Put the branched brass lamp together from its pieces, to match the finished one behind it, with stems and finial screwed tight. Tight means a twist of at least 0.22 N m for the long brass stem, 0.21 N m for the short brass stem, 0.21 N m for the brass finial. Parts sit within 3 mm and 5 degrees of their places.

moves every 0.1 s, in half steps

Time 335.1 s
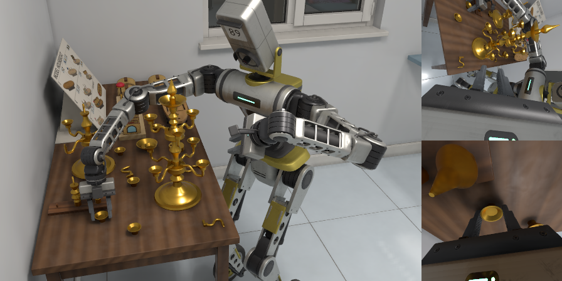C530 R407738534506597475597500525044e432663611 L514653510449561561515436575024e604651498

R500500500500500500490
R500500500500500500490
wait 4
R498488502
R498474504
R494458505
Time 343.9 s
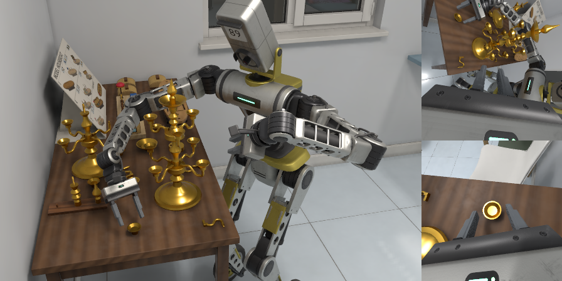C530 R436730521537574445417500444060e431676620 L514653510449561561515436575024e604651498

R510536485
R507526489
R504514496
hold
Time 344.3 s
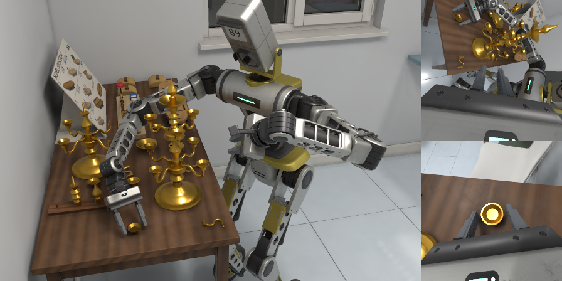C530 R438737518538574445417500444060e433679617 L514653510449561561515436575024e604651498

hold
hold
R498500500500500500460
R500500500500500500460
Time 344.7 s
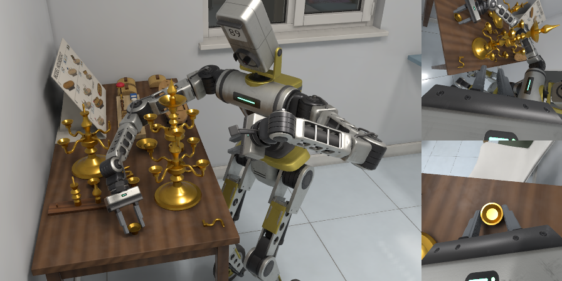C530 R438737518537574445417500444045e433679617 L514653510449561561515436575024e604651498

R500500500500500500460
R500500500500500500490
R500500500500500500490
R500500500500500500490
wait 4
R496488502
R493476509
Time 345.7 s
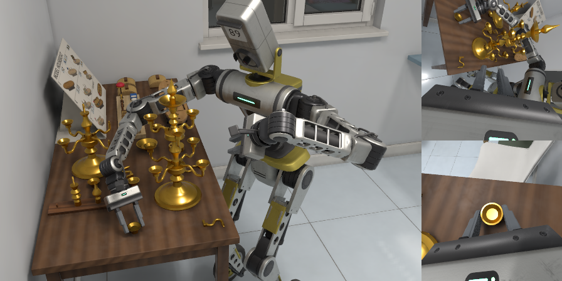C530 R438735519537574445417500444045e432679618 L514653510449561561515436575024e604651498

R488460517502502500500
R485452526504506498500
R469442544512522499500
R457440563522542498500
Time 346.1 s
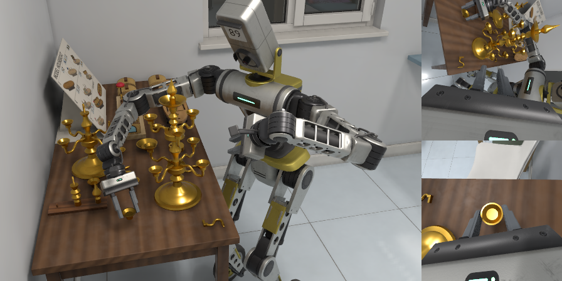C530 R432725526531578445411503454045e428673625 L514653510449561561515436575024e604651498

R450440572524554497500
R450446574524558495500
R450452574522560496500
R452456572520562498500
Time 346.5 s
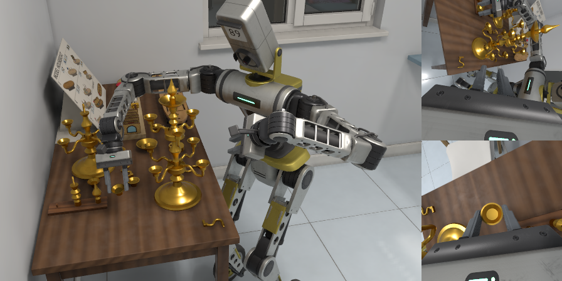C530 R421713542510586450401510497045e424660640 L514653510449560561515436575024e604651498

R454458571516562500500e500456552
R457460571512562503500e503460550
R461462571510562503500 Le500502500
R465464570509564505500e507478542
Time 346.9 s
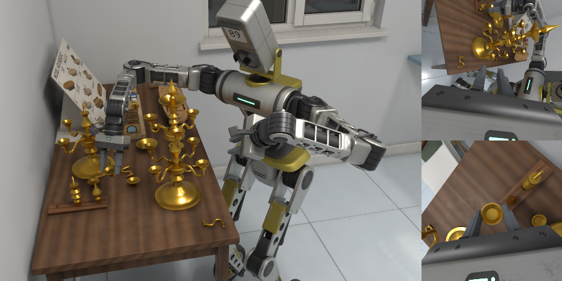C530 R412704557487590458410506542045e425652651 L514653510449560561515436575024e603651498

R470460572507562509500e507486542
R478468577505560510500e508492539
R486464576501560512500
R495470581500560516500
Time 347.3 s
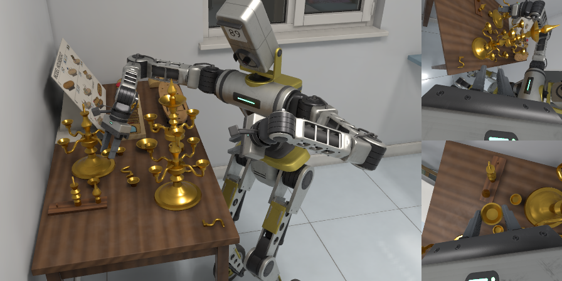C530 R408697574463588472437498578045e427649660 L514653510449561561515436575024e603651498

R503470582498558518500
R509472585496556519500
R515476585492552521500
R519482580492548521500
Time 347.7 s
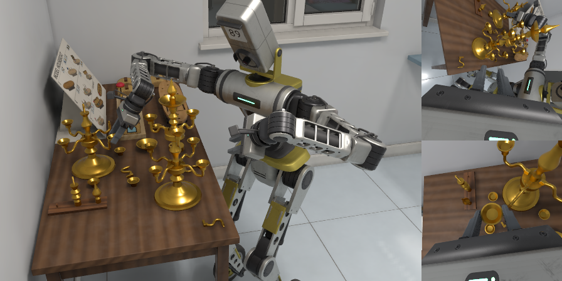C530 R411692592442580487473496596045e429650669 L514653510449561561515436575024e603651498

R522494568492538517500
R518504554493528513500
R512512535497518506500
R506512515498510504500
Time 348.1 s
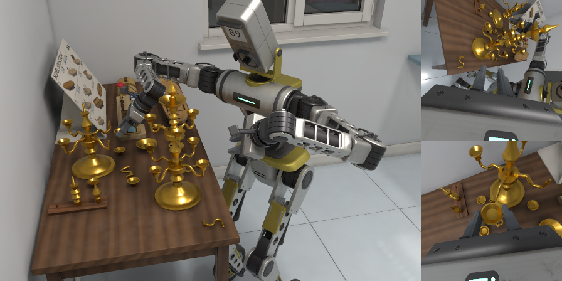C530 R414692602434575495491499600045e431652674 L514653510449561561515436575024e603651498

hold
R500504500
hold
R500500500
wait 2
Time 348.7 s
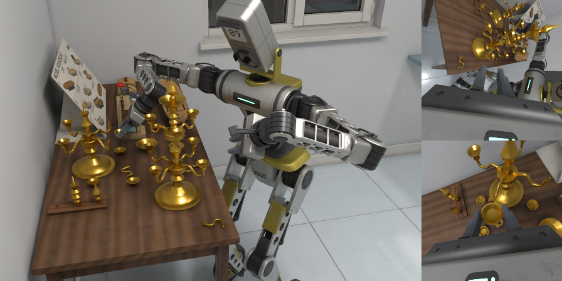C530 R414693602433574495492499600045e431652674 L514653510449561561515436575024e603651498

R479500496500500502500
R459502494502500504500
R455504495
R461504496502500504500
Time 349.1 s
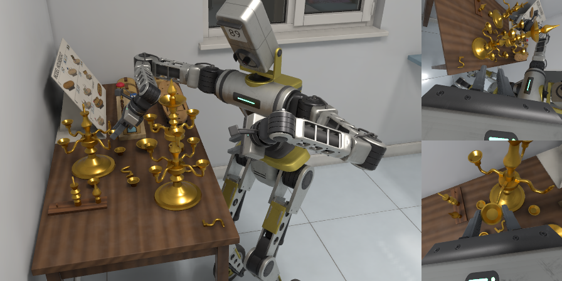C530 R407694601432573496493498600045e431653674 L514653510449561561515436575024e603651498

R470502497
R477504496
R488506497
R496510498
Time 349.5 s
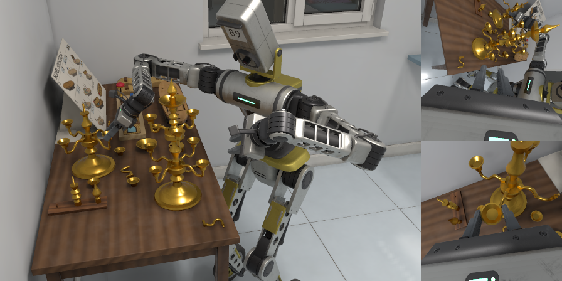C530 R402695601431572497493497600045e431653674 L514653510449561561515436575024e603651498

R500516500
R502518500
R500514502
hold
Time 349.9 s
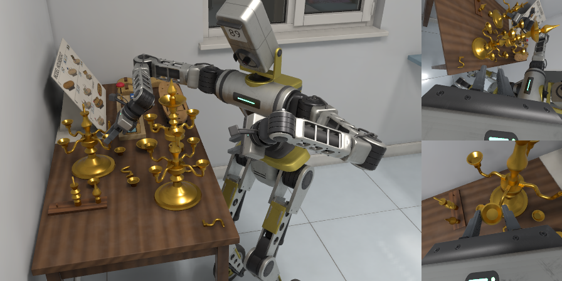C530 R402698601431572497493497600045e431654674 L514653510449561561515436575024e603651498

R500502500
R500502500
R500502500500500500519
hold
hold
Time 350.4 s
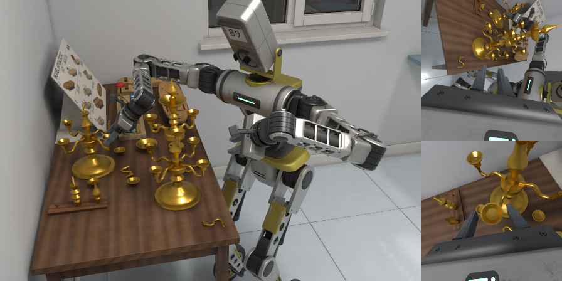C530 R402698601431572497493497600064e431654674 L514653510449561561515436575024e603651498

hold
R500498500 L500496500
R504488500e500492500 L500480500
R510474501e502486496 L502456500
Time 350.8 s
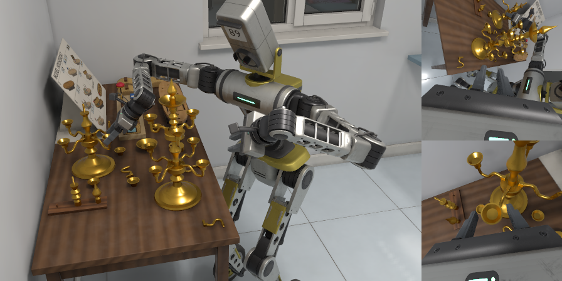C530 R403696601431572497493497600064e431654674 L514650510449561561514436575024e603650498

R510458499 L502432502
R502442496 L502420500
R481424492498500496500 L502432500
R463410490497500494500 L502456500
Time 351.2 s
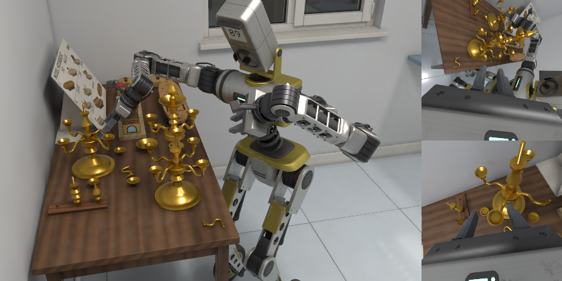C530 R401683600432573496493499600064e431650673 L515636510449561561514436575024e598644498

R457400493497498492500 L500478500
R462396498497496492500
R471396509495498492500
R478396519495498492500
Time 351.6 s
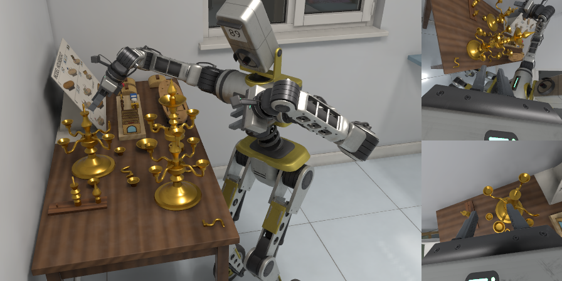C530 R394663600436577493491501600064e431645671 L515634510449561561515436575024e597643498

R479398532493498495500e507474507
R479406547492498497500
R478424561494498497500
R477440567496498496500
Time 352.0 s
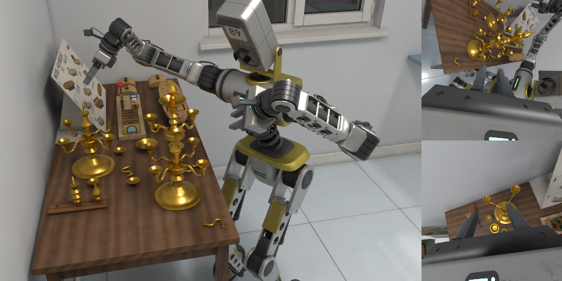C530 R389642611440579488489507599064e433641674 L515634510449561561515436575024e597643498

R480454553496500498500
R486466534
R494480515
R498492502500500500500 L500500500
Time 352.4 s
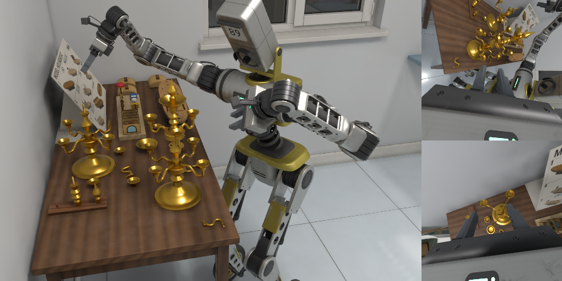C530 R387636617440579486489509599064e434641676 L515634510449561561515436575024e597643498

hold
hold
R500502500
B499500507
B499500519
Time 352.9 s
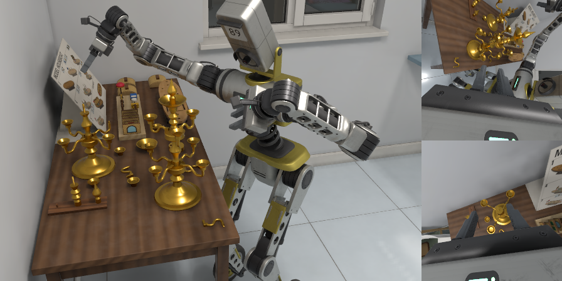C530 R386636617441579486489509599064e433641675 L515634510449561561514436575024e598643498

L502500500 B498500533
B497500545
R500500498 L502500500 B496500556
R502498498 B495500564
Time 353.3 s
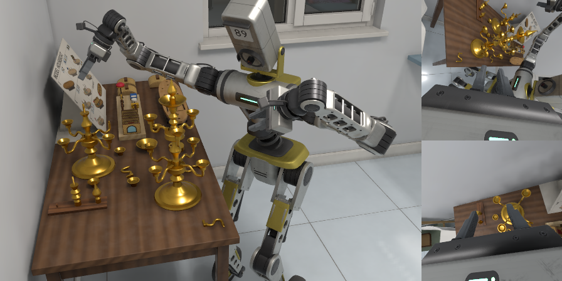C530 R388636597443579478476509597064e427641661 L530634508442561554504436577024e613643506

L502500500 B495499570
R502500498 L502500500 B495499574
B495500576
B494500575
